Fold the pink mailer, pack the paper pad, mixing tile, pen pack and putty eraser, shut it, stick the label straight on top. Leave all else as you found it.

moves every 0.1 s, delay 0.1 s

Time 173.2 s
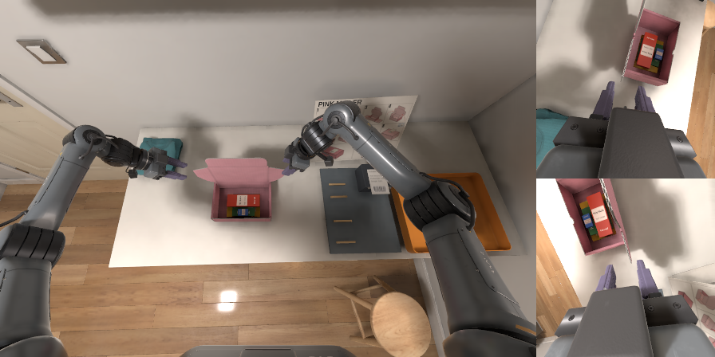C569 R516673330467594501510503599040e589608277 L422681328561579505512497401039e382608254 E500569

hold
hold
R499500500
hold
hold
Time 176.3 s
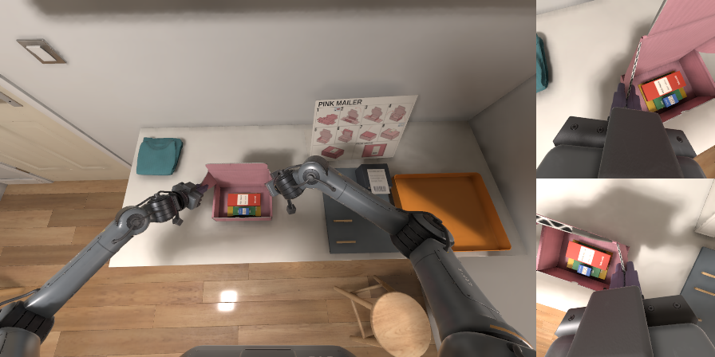C569 R504689319487591540593496538006e585627262 L439695317523574563593503463006e379627210 E500569

R488508487511527504500e493507495 L514507490511472495500e553542458
R489509487513522505500e498495507 L511509489513476495500e554535465
R491511486514517505500 L508510489515481496500
R493512486515511504500 L505512489517487497500
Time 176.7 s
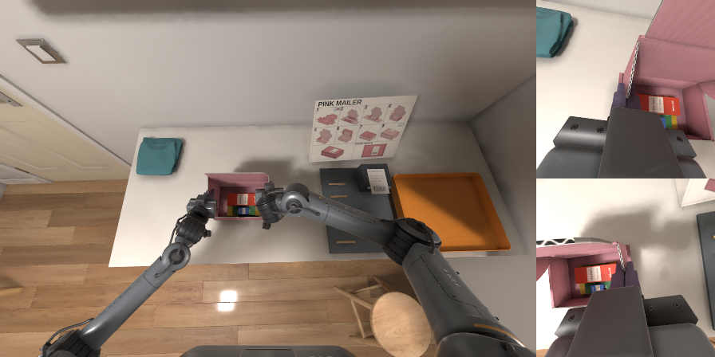C569 R500692314501580560600500498006e583625265 L445698313499559580600499502006e400641196 E500569

R496512487515506503500 L503512490516492498500
R498512489514501501500 L501511491515498499500
R501510492511498500500 L500509492512501500500
R501507494507498499500 L499506494507502501500
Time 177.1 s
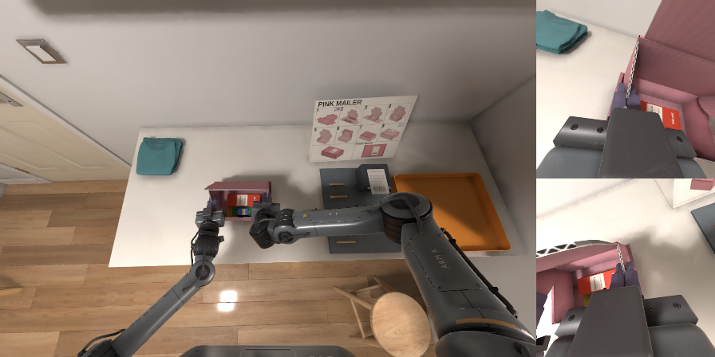C569 R499697309503564577600505492006e573614277 L446703309493538592599494510006e408644192 E500569

R502505497503499499517 L500504497504502501500
R501503499501499499500
hold
hold
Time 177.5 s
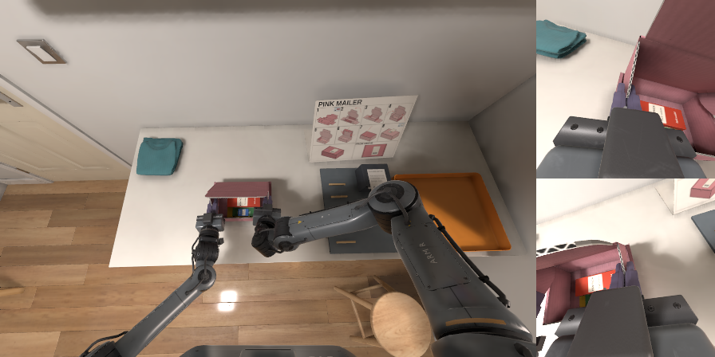C569 R499698308502560580600504494006e570612279 L445704308494533594600495508006e408644192 E500569

hold
hold
hold
hold
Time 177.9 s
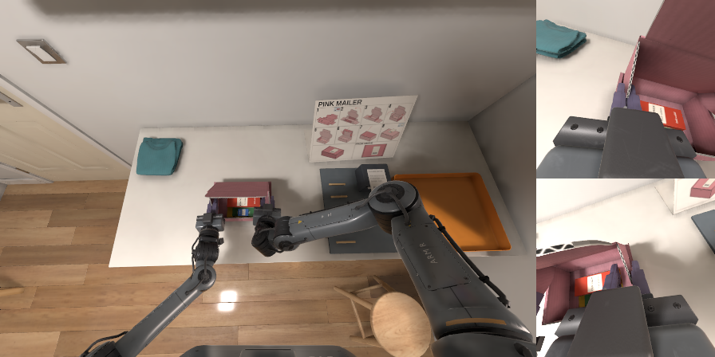C569 R499699308502560580600504494024e571613278 L445704308494533594600495508006e408644192 E500569

R502494493
R507483480500498499500
R515476475500492494500
R525475482499483487500
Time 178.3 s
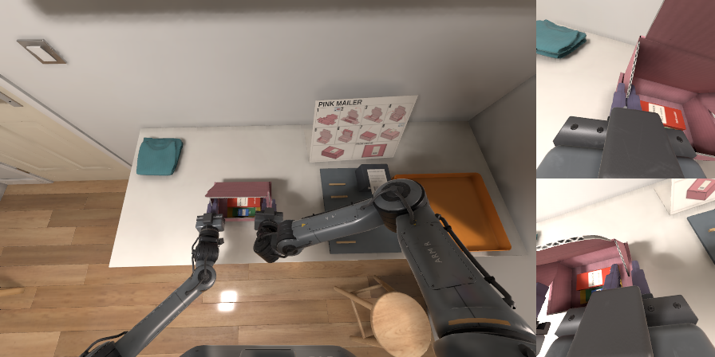C569 R503692301500560580600501500023e575609280 L445704308494533594600495508006e408644192 E500569

R529475490498476482525
R527475496498473481500
R519475500498472480500 L501502500501500500500
R509474504498472480500 L501504499504500500500
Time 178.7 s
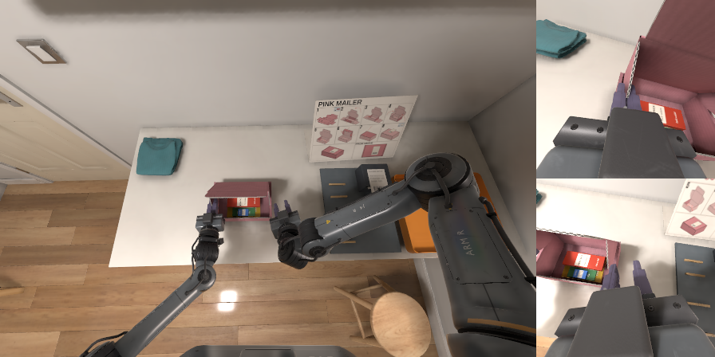C569 R513681298486564575589474538042e584588287 L445704308494532595600495508006e409644192 E500569

R500475507498473480500e516469502 L500506498506500501500
R493475508498473480500e513477500 L500507497507501501500
R482478508498473481500e501484501 L500507497508501501500
R466483509498475482500e479493507 L500507498507501500500
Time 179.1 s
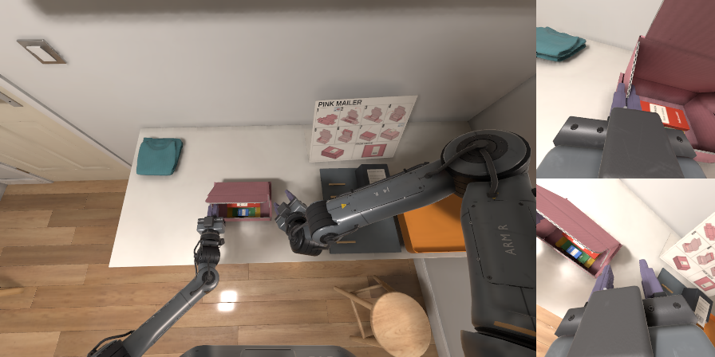C569 R510670301477572566554454570048e587576288 L445707307495521598600495506006e413646193 E500569

R450490508498476482500e455498511 L500505499505500500500
R437497507498478484500e438497511 L500503499
R434501506499480486500e433497506 L500502500500500500500
R438502505499482487500e438496502 L500501500
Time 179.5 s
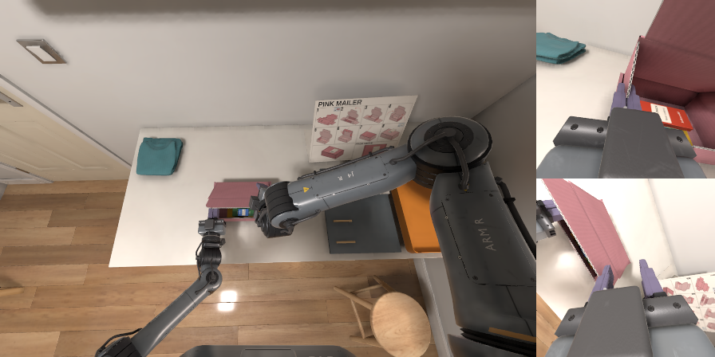C569 R484668304474579555514446583048e564575292 L445708306495516599600495506006e415647193 E500569

R453502503499487490500
R478500501499494495500
R496500499
R501500500
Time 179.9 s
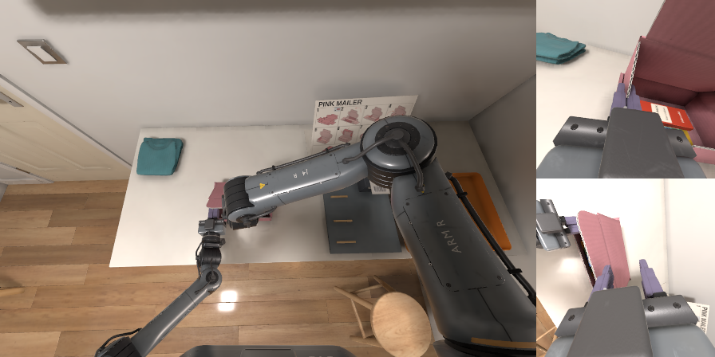C569 R471668305476583551499447585048e551575291 L445708306495516599600495506006e415647194 E500569

hold
R501506496
R503517488500499500500
R503523484
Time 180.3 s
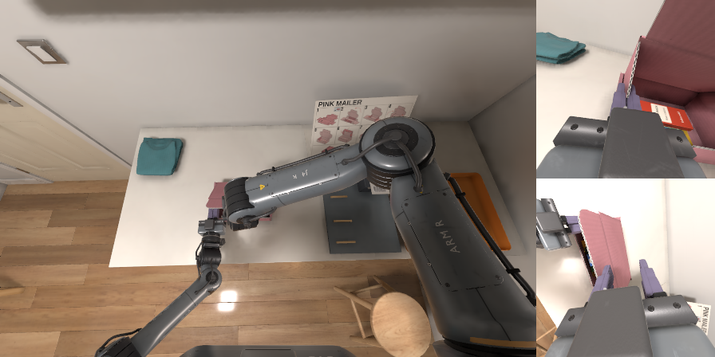C569 R472672303476583551498447585048e551577291 L445708306495516599600495506006e415647193 E500569

R502520486
R501520490499501499500e492511497
R501524494498502497500
R500526499495502496500
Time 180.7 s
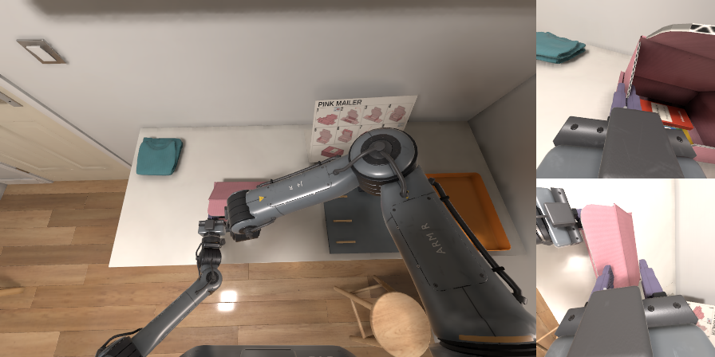C569 R472681298478583550498448585048e547583290 L445709306495516599600495506006e415647194 E500569

R500526504491502496500
R500523507489502497497
R500519509489502497500
R500515510491501497495
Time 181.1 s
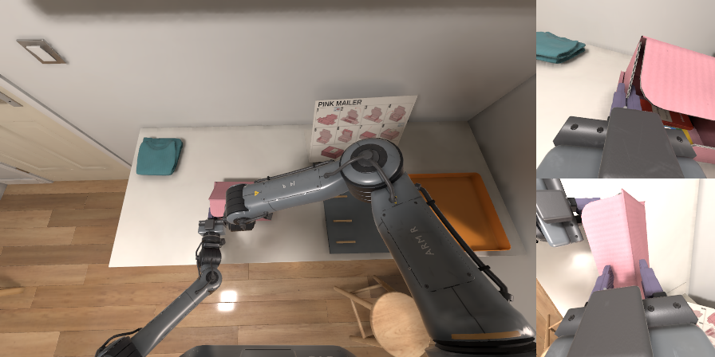C569 R472690301484591538498461592048e546587288 L445709306495516599600495506006e415647194 E500569

R500512511495501497500
R500510511499501498493
R501511511
R501511508502500500490e496501499
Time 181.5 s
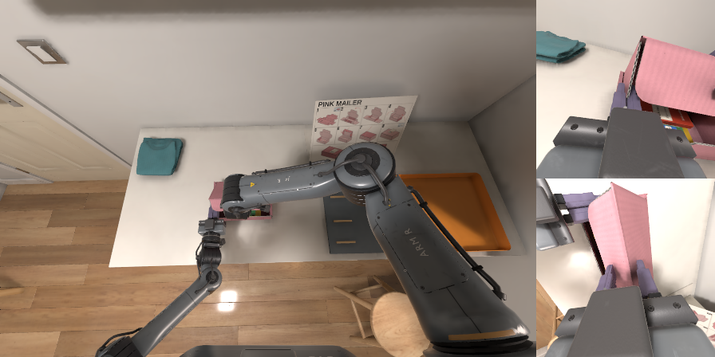C569 R472693305488593534498465594039e544589288 L445709307495516599600495506006e415647194 E500569

R501509508503500500492e496501499
R501509505501500500495
hold
R501506502499500501497
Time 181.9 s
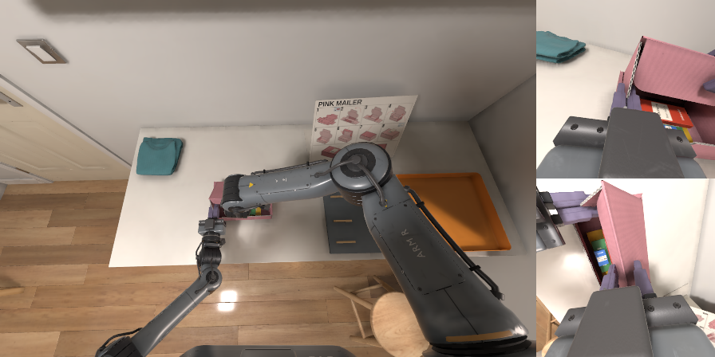C569 R472694307488592538498462592030e543588287 L445709307495516599600495506006e415647194 E500569

R501506501499500501505
R501506500499500500509
hold
hold
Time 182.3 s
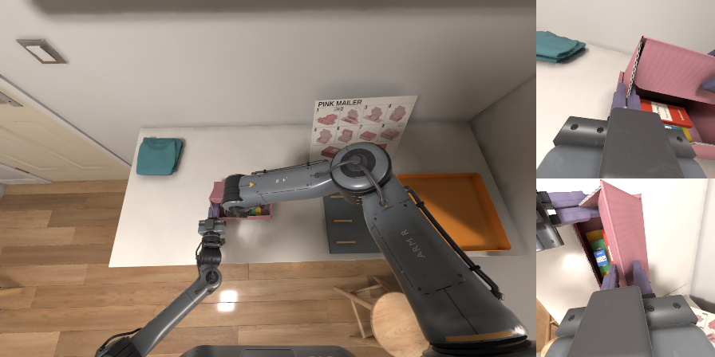C569 R472694308488592538498461592028e543588287 L445709307495517598600495506006e415647194 E500569

hold
hold
hold
L500499499500500500518
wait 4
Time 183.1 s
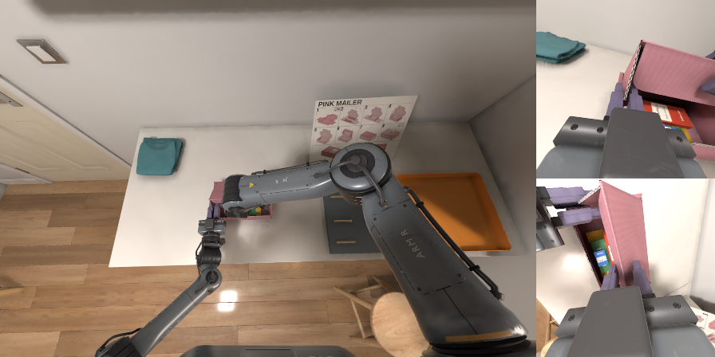C569 R472694307488592538497462592028e543588287 L445708307495516599600495506024e415647194 E500569

hold
hold
hold
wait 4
L500498486
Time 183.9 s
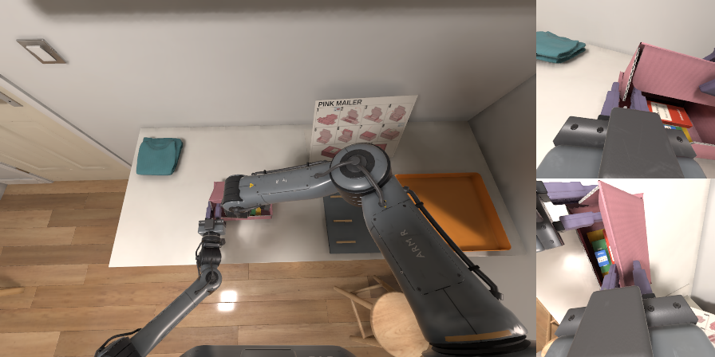C569 R472694307488592537498462592028e543588287 L445708306495517599600495506024e415646193 E500569

L499495472
L494492462
R501503501 L487488462
R501505499503501500500 L480487468e475483479
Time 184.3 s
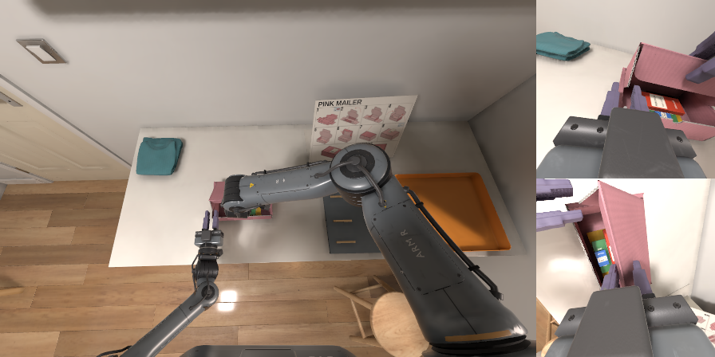C569 R472695307488592537497462592028e543589287 L442705292495517598600495506024e409642182 E500569

R501509497507500500500 L477487477
R501513494511500501500e498517494 L485492488
R501516493515500501500e499526491
R501518492516500500500e497529488
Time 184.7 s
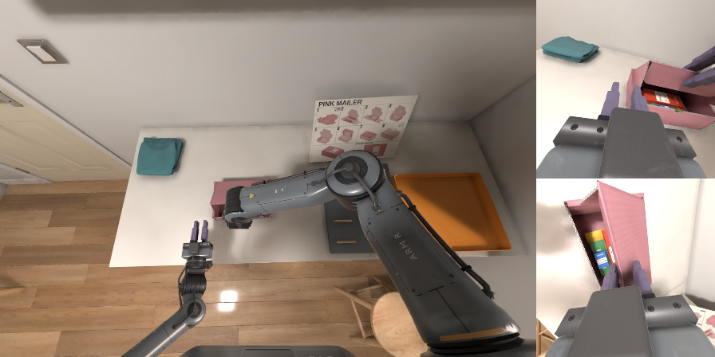C569 R472699305487584552498447585028e542595285 L436701285495517598600495506024e402637178 E500569

R501518493516501500500e496529486
R501517494514501500500e496525487
R501515495512500500500e496521488 L500500500
R501511497510500500500e497515491
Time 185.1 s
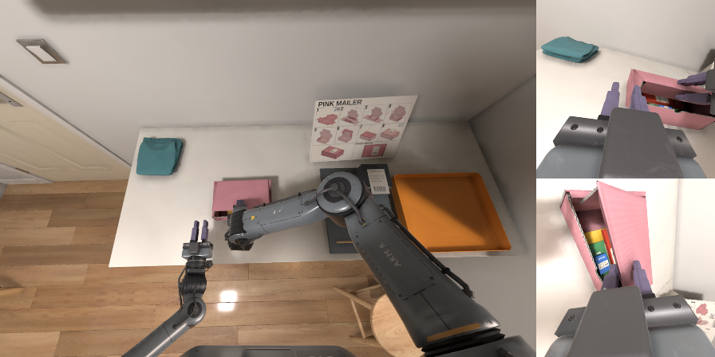C569 R472706302487571569498430571028e539606279 L436701285495517599600495506024e402637178 E500569

R501508498507500500500e497510493
L500500500
R501502499
hold
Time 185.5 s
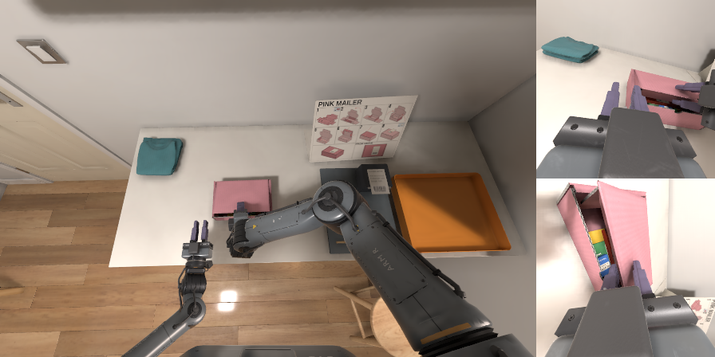C569 R472708301487566574498426567028e539609277 L436701285495516599600495506024e402637178 E500569

hold
R500501499487504495514
R500501498473507490532
R501501494468504492500e507507498
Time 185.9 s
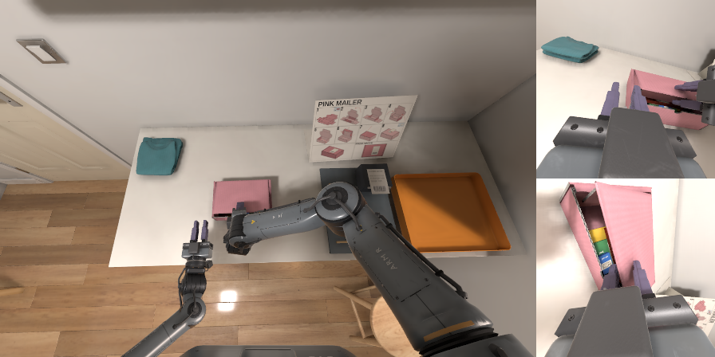C569 R472708301496580560497440580028e541612276 L436701285495517598600495506024e402637178 E500569

R502501490468501497540e503498502
R501500490471501499534
R501500492475501499500
R499503493481500499500
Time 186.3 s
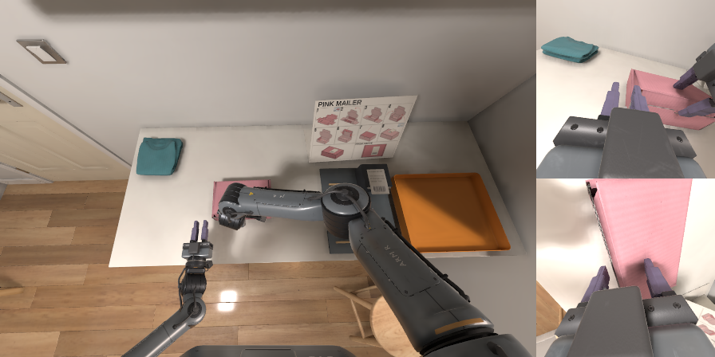C569 R473709297500598521496479598070e541612276 L436701285495517599600495506024e402637178 E500569

R499506495485500500500
R500509496489500500500
R500509498492500500500
R500509498495500500500
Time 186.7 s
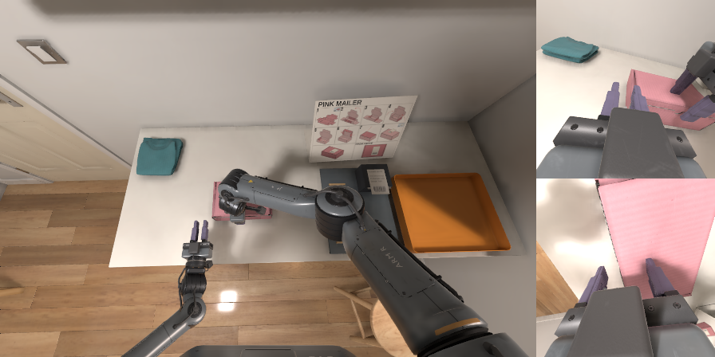C569 R473712296500600503496497600070e537612275 L436701285495516599600495506024e402637178 E500569

R500509499497500500500
R500508499
R500507499
R500505499
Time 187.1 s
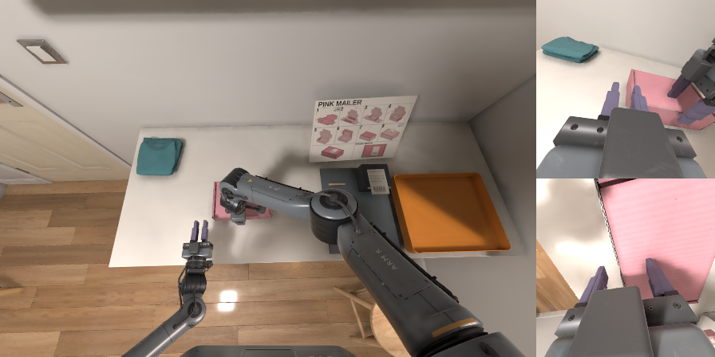C569 R473715295500600501496499600070e535613273 L436701285495517599600495506024e402637178 E500569

hold
hold
hold
R502501500498501500460 L500498502498500500510
R512485502498503502460 L502486514489500500500
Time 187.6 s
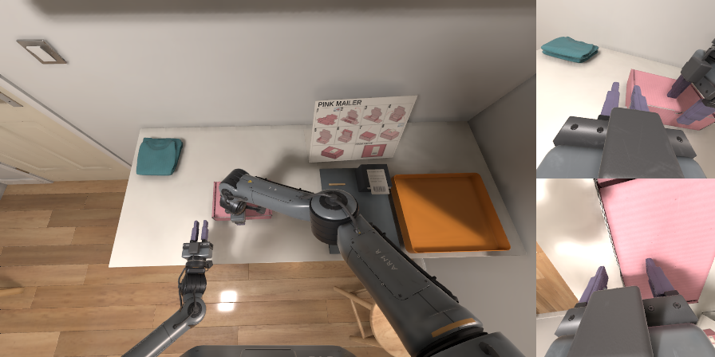C569 R473715295500600502496498600070e535613274 L436701285495517598600495506024e402637179 E500569

R525468505498506506460e552492521 L505472527478501500500
R536468511498514513500e577493518 L510464535472502500500e479490508
R541477511497520518500 L511463535470502500500e502503505
R545484509497521519473 L510468528473502500500e513512512
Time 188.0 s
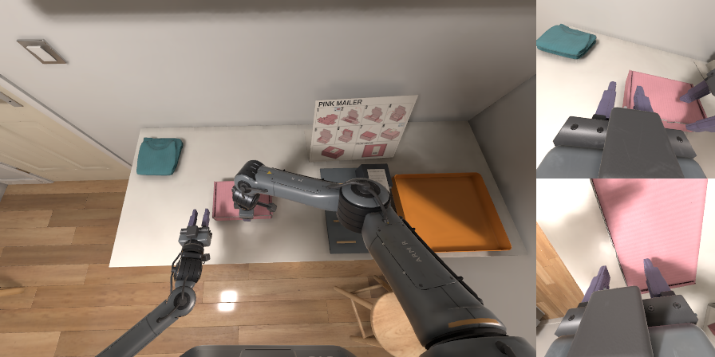C569 R484704298486599500512502599048e566611279 L439689298496549587600497506034e395635182 E500569

R544487510497520519500 L507471525476502500500e511515526
R544488512497520519500 L505474524478502501500e518519532
R548488513497521520500 L504477521482501501500
R553487512498523521500 L503483515485500500500e562529522
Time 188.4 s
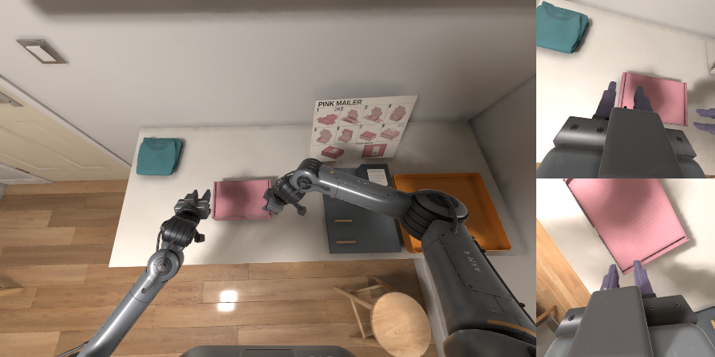C569 R504698303459591504539514591029e601613268 L442675309498575566600500503034e406643193 E500569

R557486512498524522500 L503493507491500500500e545518514
R557485514497524523500 L501499502e516505505
R556486514497525524500
R557486514498525523500
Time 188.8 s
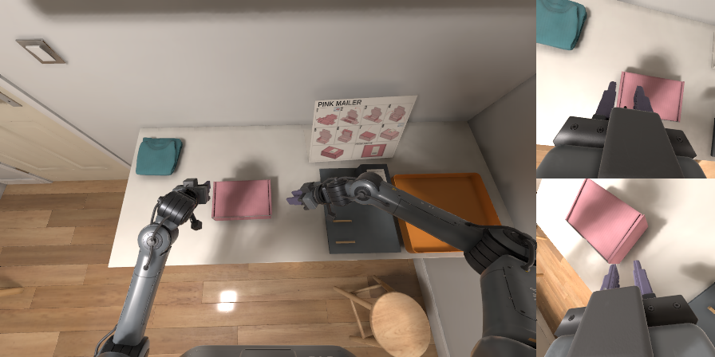C569 R528692309436574519561535571029e625609246 L442672312498582557600500503034e418648197 E500569

R559486513498525523500
R559486512497525523500e523487462
R558489509497525523500e517489466
R558491506498525523500e512494468
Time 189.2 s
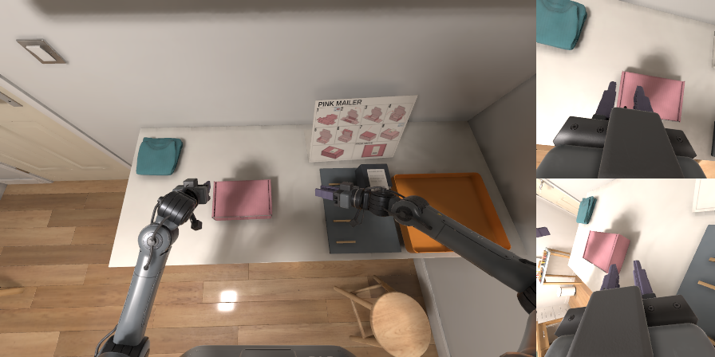C569 R554686314426551543567560544029e636603228 L443672312498582557600500503034e418648197 E500569

R558494501498526523500e507499469
R557496498497526523500e503503471
R557498495497525523500e500508473
R558499493498525523500e497512474
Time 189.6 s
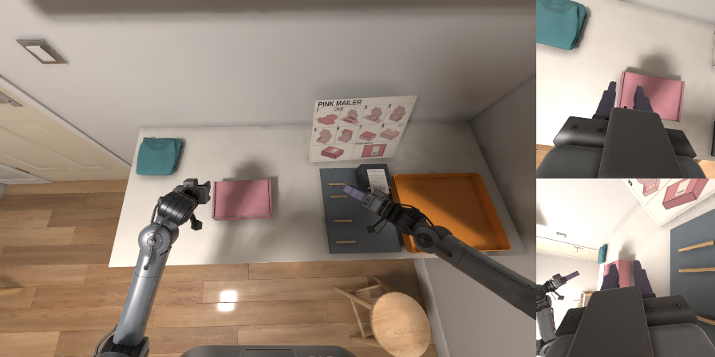C569 R579684314433530569554583517029e638604216 L443672312498582557600500503034e417648197 E500569

R558500492498526523500e494515475
R558500492498526523500
R555500492498524523500
R551500492498522521500
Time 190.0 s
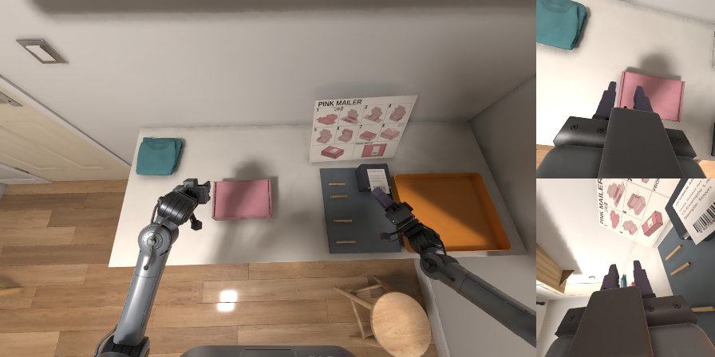C569 R604683311456514589525597498029e635610205 L442672312498582557600500503034e418648197 E500569

R543500494498519517500
R532500496498515512500
R517500498499509507500
hold
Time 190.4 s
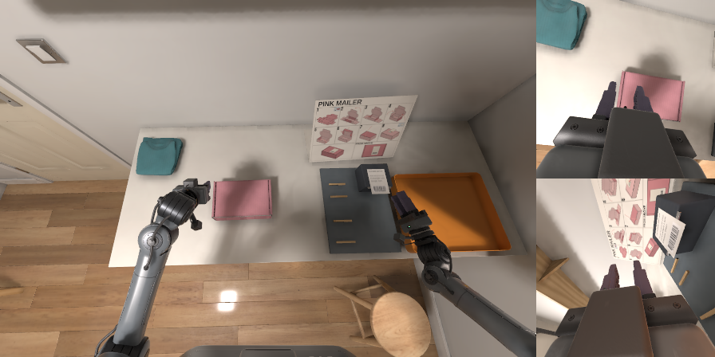C569 R621683308476509597502600491029e633612200 L443672312498582557600500503034e418648197 E500569

hold
hold
R500501500 L500501500
R500505500e500504503 L500505500e500504500
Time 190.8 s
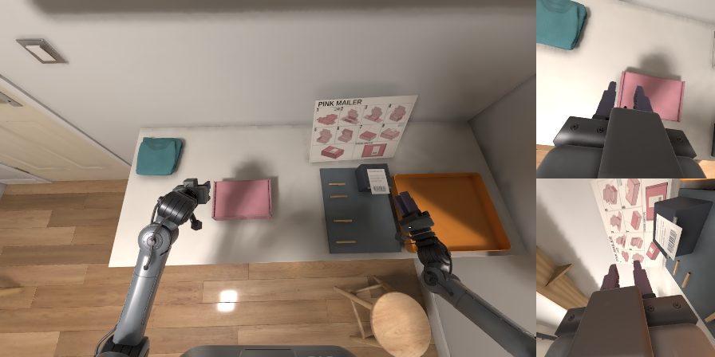C569 R621683308478509597500600491029e633613200 L443672312498582557600500503034e417648197 E500569

R500512500e500511503 L500511500e501512500
R500518500e500519501 L500519499e500518500
R500524500e498524500 L500524499e496520500
R500526500e496526500 L500526500e494519501
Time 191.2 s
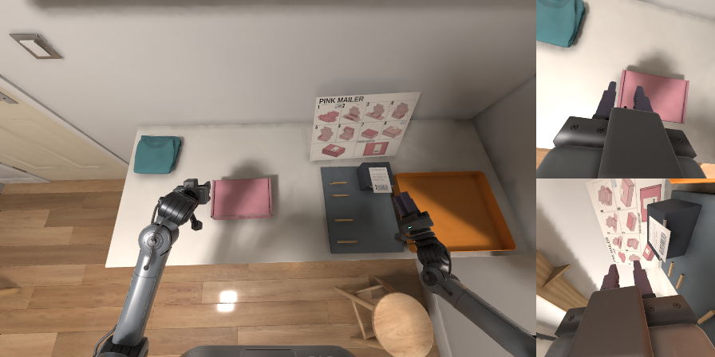C569 R621685308478509597500600491029e632614201 L443673312498582557600500503034e416647197 E500569

R500523500e498523500 L500523501e497519501
R500519500e500520500 L500519500e501520500
R500519500e501519500 L500519500e501520500
R500520500e500520501 L500520500e501520500
